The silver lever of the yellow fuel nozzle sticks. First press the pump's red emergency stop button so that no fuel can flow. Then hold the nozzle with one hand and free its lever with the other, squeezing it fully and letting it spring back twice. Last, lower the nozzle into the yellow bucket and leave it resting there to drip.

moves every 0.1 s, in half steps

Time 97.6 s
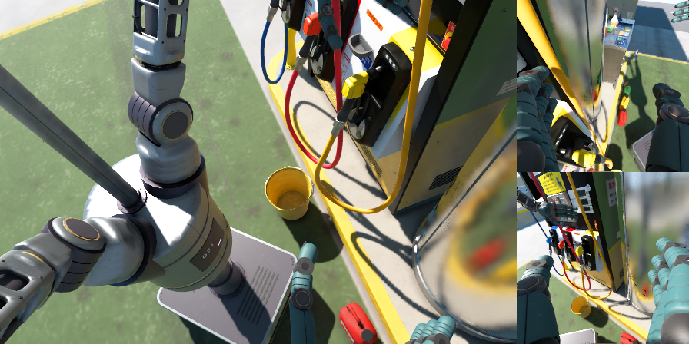C561 R520664278550518585583519448202t500381732i537616735m500616735r463616735e393580234 L545674455553537424419496442202t500620732i537383734m500383734r463383734e444575450

R496496498 L496496498
Lt500487506i500507503m500507503r500507503
Lt500440517i500522509m500522509r500522509
R496498500 Lt500389511i500572516m500572516r500572516
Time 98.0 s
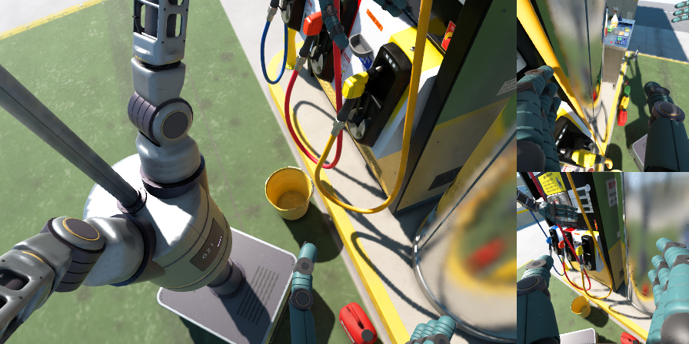C561 R520664278550518585583519448202t500381732i537616735m500616735r463616735e393580234 L545674455553537424419496442164t500589744i537397741m500397741r463397741e444575450

Lt500352484i500587512m500587512r500587512
Lt500370463i500580503m500580503r500580503
Li500542498m500542498r500542498
Lt500458474i500511499m500508500r500511499
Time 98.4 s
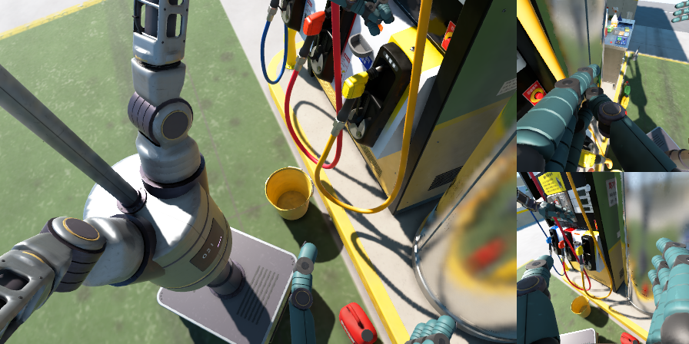C561 R520664278550518585583519448202t500381732i537616735m500616735r463616735e393580234 L545674455553537424419496442000t500472731i537483749m500452753r463483749e444575450

Lt500477485i500500499m500514499r500500499
Lt500487489i500513486m500539484r500513486
Lt500512499i500509459m500541458r500509459
Lt500529502i500497434m500532430r500497434
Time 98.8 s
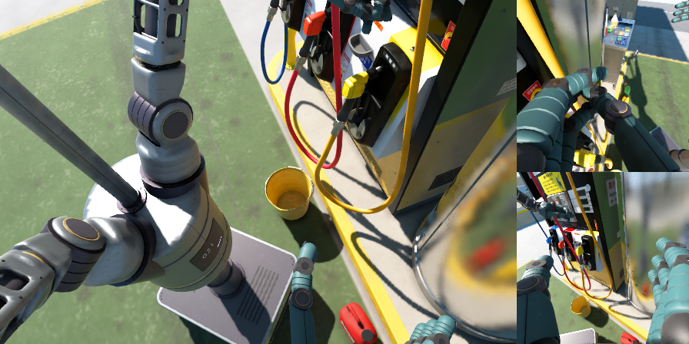C561 R520664278550518585583519448202t500381732i537616735m500616735r463616735e393580234 L545674455553537424419496442000t500468724i537499720m500453739r463499720e444575450

Lt500533503i500490446m500526432r500490446
Lt500534509i500487472m500531443r500487472
Lt500515503i500491494m500513470r500491494
Lt500508501i500494495m500500493r500494495
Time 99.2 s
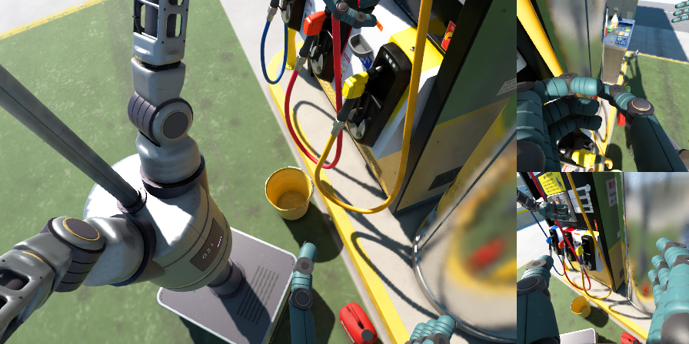C561 R520664278550518585583519448202t500381732i537616735m500616735r463616735e393580234 L545674455553537424419496442000t500499729i537484679m500480677r463484679e444575450

Lt500504501i500497494m500499497r500497494
L499500497500496500500t500502502m500501498
L506508496503488499500
L514518498503478499500t500499501m500501499
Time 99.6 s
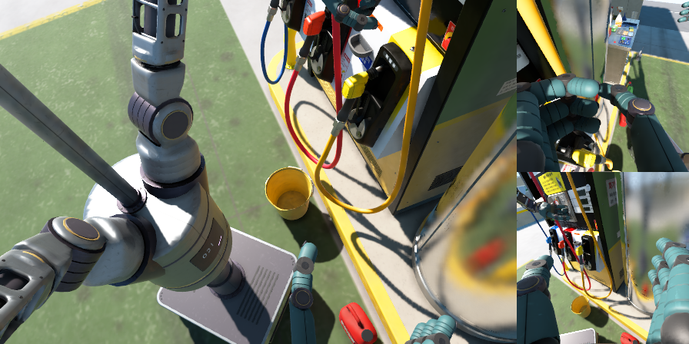C561 R520664278550518585583519448202t500381732i537616735m500616735r463616735e393580234 L547676455557537427422497437000t500502731i537482673m500480675r463482673e443574449

L522526500504470500500m500501499
L528532507505466503500m500501499
L535534515505466503500t500499501
L539536524504464502500m500501500
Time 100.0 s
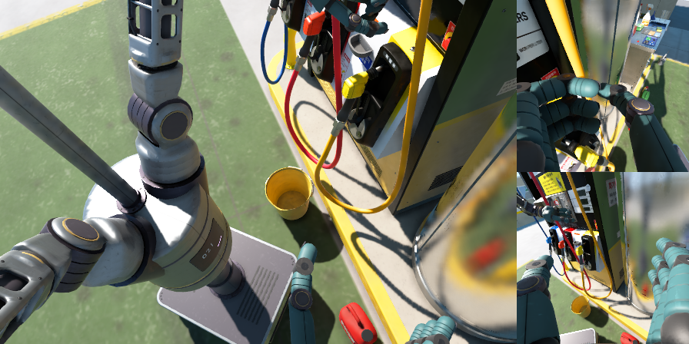C561 R519664278550518585583519448202t500381732i537616735m500616735r463616735e393580234 L554682457571539441436498423000t500501731i537482673m500481674r463482673e440571446

L541540529504464502500t500499501
L541540534505464503500t500499500m500501500
L544540537505464503500
L546540538504464502500
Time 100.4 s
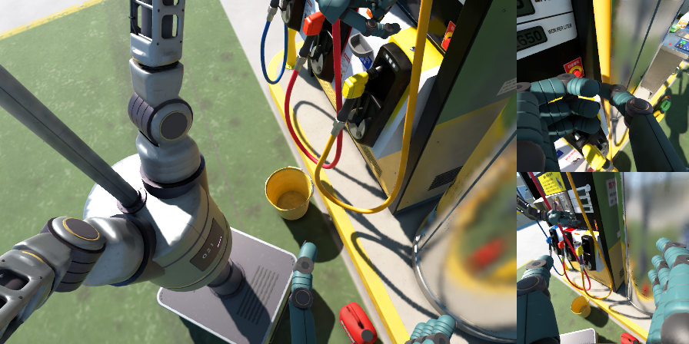C561 R520664278550518585583519448202t500381732i537616735m500616735r463616735e393580235 L566693466583541463460498408000t500501732i537482673m500482674r463482673e442572446

L547540541504462502500
L541536538504466502500
L531530531504472502500
L518516522504482502500
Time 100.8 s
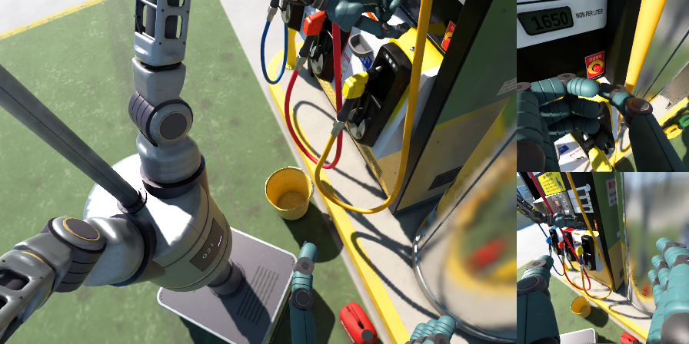C561 R520664278550518585583519447202t500381732i537616735m500616735r463616735e393580235 L575701474589542481479499402000t500501732i537482673m500482674r463482673e446574448

hold
L497494501502496501500
hold
hold
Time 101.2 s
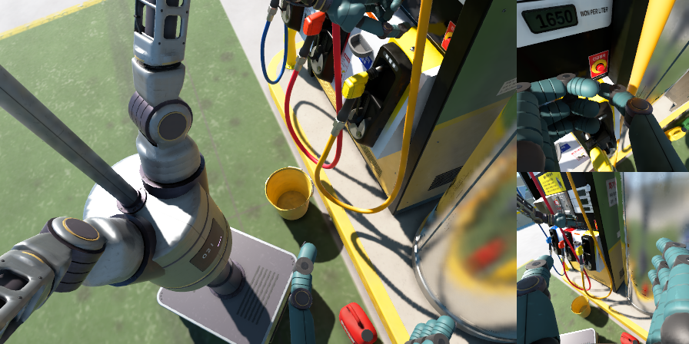C561 R519664278550518585583519448202t500381732i537616735m500616735r463616735e393580235 L575701475589543484482500402000t500501732i537482673m500482674r463482673e446574447

L509502495
L524514492
L545526486
L561536481
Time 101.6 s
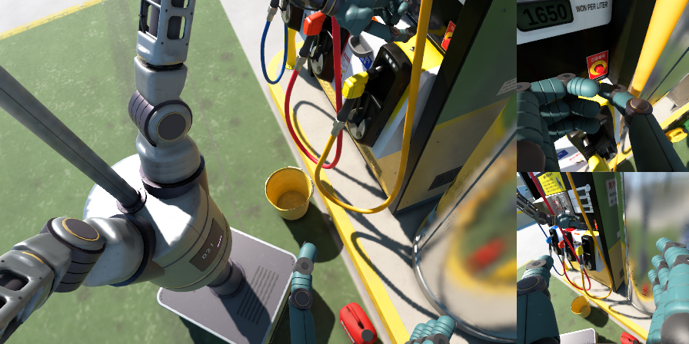C561 R520664278550518585583519447202t500381732i537616735m500616735r463616735e393580234 L582705473589543483481500402000t500501732i537482673m500482674r463482673e450577449

R496496498 L569540478
L571542477
L564534483
L555524487
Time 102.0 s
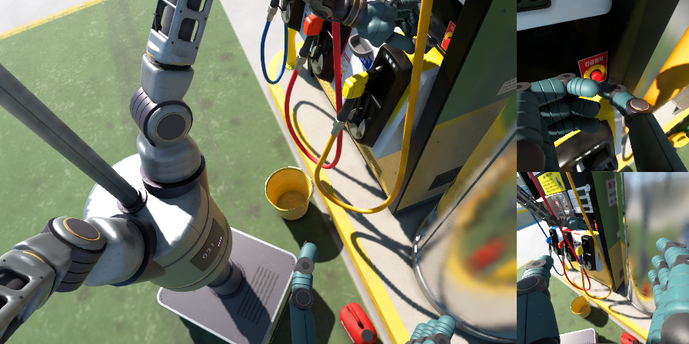C561 R520664278550518585583519447202t500381732i537616735m500616735r463616735e393580235 L598715469589543483481500402000t500501732i537482673m500482674r463482673e462585453

L545512495e532530512
L538506499
L529502505
L525496508
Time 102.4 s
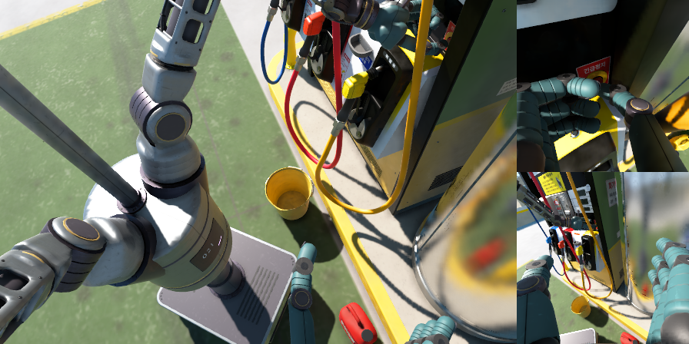C561 R519664278550518585583519447202t500381732i537616735m500616735r463616735e393580235 L605717469589543483481500402000t500501732i537482673m500482674r463482673e467590455

L524494510
L529494510
R504500502 L531494509t500497500
R505500503 Lt500496500
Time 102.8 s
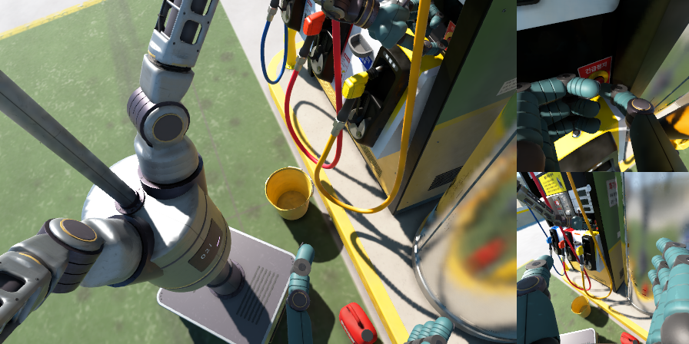C561 R518664278550518585583519448202t500381732i537616735m500616735r463616735e393580234 L605717470588543483481500402000t500503732i537482673m500482674r463482673e468591455

hold
Lt500495500
Lt500494500
hold
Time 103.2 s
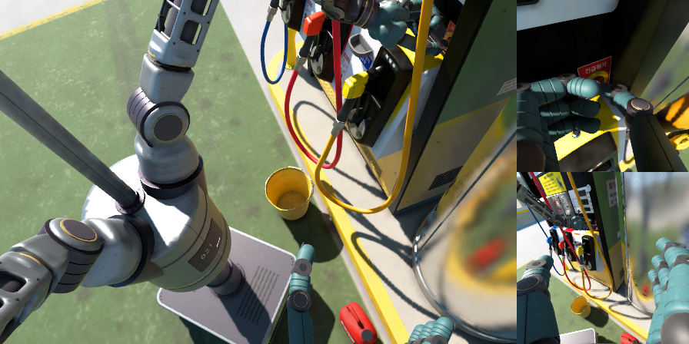C561 R519664278550518585583519448202t500381732i537616735m500616735r463616735e394580234 L605717469588543483480500402000t500502732i537482673m500482674r463482673e468591455

Lt500494500
Lt500494500
Lt500494500
hold
Lt500494499
L522492509
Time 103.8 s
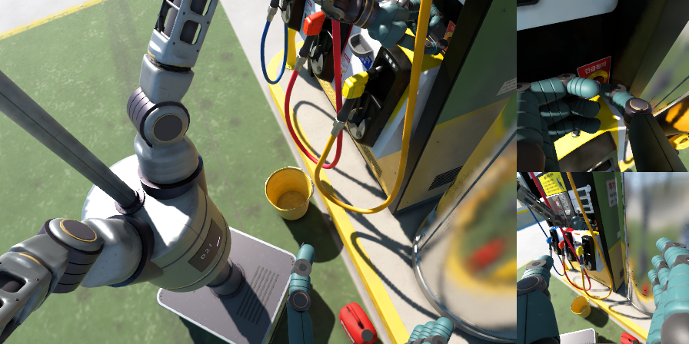C561 R519664277550518585583519448202t500381732i537616735m500616735r463616735e394580234 L604717469588543482480500402000t500501733i537482673m500482674r463482673e468591455

L503488508t500494499
L473482505t500493498
L437474500
L405480493499498497500t500498498
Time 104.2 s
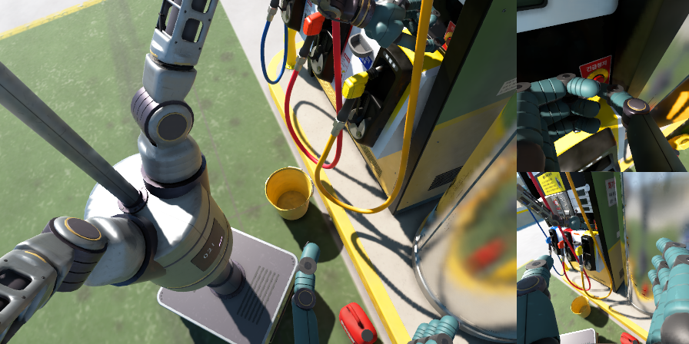C561 R521664278549518585583520448202t500381732i537616735m500616735r463616735e394580235 L600715470589543484482501402000t500496732i537482673m500482674r463482673e463586453

L390492492499496493500t500503500
L390512492498494490500t500505500
L395530495495492488500t500504501
L401542498495490487500
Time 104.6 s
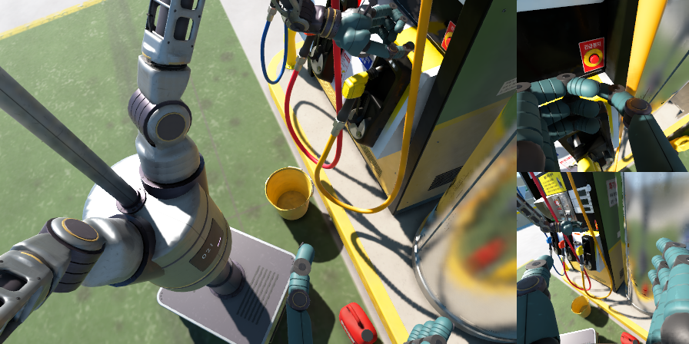C561 R519664278550518585583519447202t500381732i537616735m500616735r463616735e393580235 L577717469592537489488501401000t500499732i537482673m500482674r463482673e457583453

R504498502 L403550501495490487500e515542546
L403552501495490484500
L401552502495490484500
L403556503495490482500
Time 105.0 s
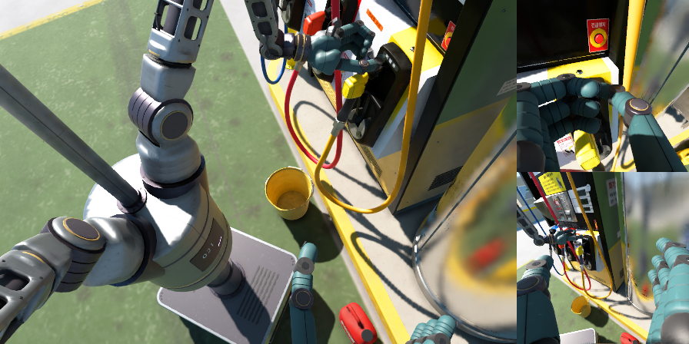C561 R520664278549518585583519448202t500381732i537616735m500616735r463616735e393580234 L558727469596528497497499400000t500499732i537482673m500482674r463482673e461592463

L407560503495488482500
L411566505495486484500
L413570504495484484500e524640586
L418572504495482484500e519656583
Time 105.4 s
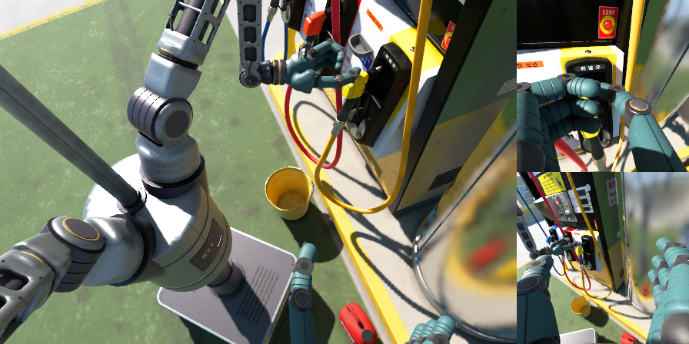C561 R520664278550518585583519447202t500381732i537616735m500616735r463616735e393580234 L539741471598517506507496400000t500499732i537482673m500482674r463482673e467615479

L421574501495480484500e507664581
L428576498495478488500e473666582
L434578494494472490500e441666587
L444570492492472494500e438652567
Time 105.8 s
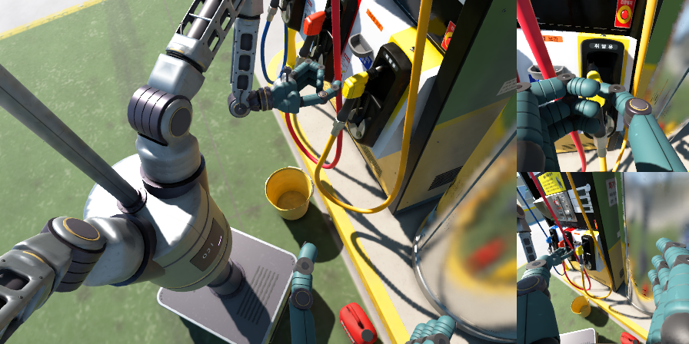C561 R520664278549518585583519448202t500381732i537616735m500616735r463616735e393580234 L525757471597510523524492403000t500499732i537482673m500482674r463482673e462649496

L456552489493476496500e446618547
L473532491496484500500e457574528
L487512494
hold
